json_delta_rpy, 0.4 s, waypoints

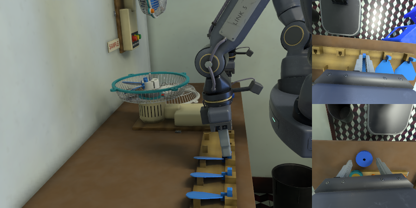R 319 -274 38, 0 0 -100, -10 99 0, 73. L 318 302 49, -13 0 -99, 0 100 0, 9. Base. Camera 311 1009 407, 23 -92 -31, -97 -21 -8

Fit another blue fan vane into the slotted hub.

{"right": {"position": {"x": 0.0, "y": 0.1, "z": 0.0}, "rotation": {"roll": 0.1, "pitch": 0.0, "yaw": 0.0}}, "left": {"position": {"x": 5.5, "y": -6.4, "z": 50.0}, "rotation": {"roll": 0.1, "pitch": -0.4, "yaw": 3.9}, "grip": 0.06}, "base": {"forward": 0.0, "left": 0.2, "turn_left": 0.0}}
